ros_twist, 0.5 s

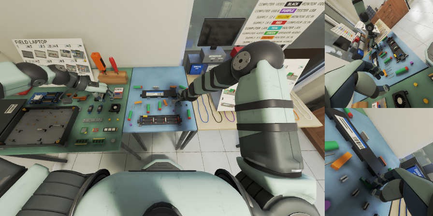R 555 -120 15, 1 0 -100, 100 10 1, 4, tips 12 30 105, 20 47 106, 6 48 105, -8 34 54. L 448 278 167, 0 -1 -100, -34 94 -1, 24, tips 13 -21 104, 20 -57 105, 5 -58 105, -9 -34 55. Base. Head 0 58. Camera 123 2 608, 53 0 -85, 0 -100 0

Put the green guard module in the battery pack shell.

right_twist: {linear: {x: -0.002, y: 0.002, z: 0.025}, angular: {x: 0.00, y: 0.00, z: 0.00}}
right_gripper: {position: 0.000}
right_thumb: {thumb_x: 0.000, thumb_y: 0.000, thumb_z: 0.000}
right_index: {index_x: 0.000, index_y: -0.002, index_z: -0.001}
right_middle: {middle_x: -0.002, middle_y: -0.002, middle_z: -0.001}
right_ring: {ring_x: 0.000, ring_y: 0.000, ring_z: -0.003}
left_twist: {linear: {x: 0.000, y: 0.000, z: 0.000}, angular: {x: 0.00, y: 0.00, z: 0.00}}
left_gripper: {position: 0.024}
left_thumb: {thumb_x: 0.000, thumb_y: 0.000, thumb_z: 0.000}
left_index: {index_x: 0.000, index_y: 0.000, index_z: 0.000}
left_middle: {middle_x: 0.000, middle_y: 0.000, middle_z: 0.000}
left_ring: {ring_x: 0.000, ring_y: 0.000, ring_z: 0.000}
cmd_vel: {linear: {x: 0.000, y: 0.000}, angular: {z: 0.000}}
head: {pan: 0.00, tilt: 0.00}
